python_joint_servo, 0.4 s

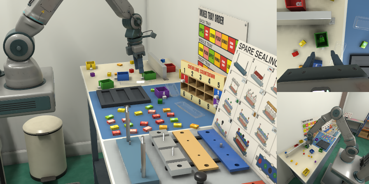R joints -2 35 14 109 -17 32 23, 560 113 55, 12 2 -99, 8 -100 -1, 54. Torso joints 505. Base. Camera 205 -1472 558, 20 91 -36, 97 -22 -3
arm.servo_j([-0.031, 0.603, 0.251, 1.896, -0.291, 0.555, 0.395])
arm.gripper.move(0.054)
torso.move(0.505)
base.move(0.000, 0.000, 0.000)

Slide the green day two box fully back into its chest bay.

arm.servo_j([-0.020, 0.601, 0.264, 1.906, -0.306, 0.546, 0.351])
arm.gripper.move(0.057)
